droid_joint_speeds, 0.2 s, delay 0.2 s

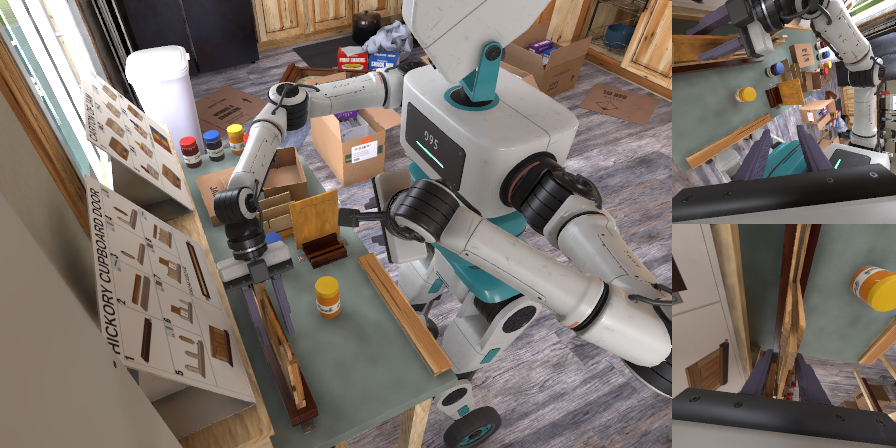R joints 94 4 -100 62 -63 60 -41, 536 122 958, -2 50 -87, -100 -2 1, 40. L joints 118 67 -92 120 -38 71 -134, 323 112 1155, -11 -70 -71, -11 -70 71, 48. Torso joints 368. Base. Camera 594 627 1705, -26 -68 -69, -92 39 -4

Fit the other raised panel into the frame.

[0.19, 0.01, 0.11, 0.00, 0.08, 0.19, 0.06, 0.69, 0.00, 0.00, 0.00, 0.00, 0.00, 0.00, 0.00, 0.63, 0.000, 0.000, 0.000, 0.00]
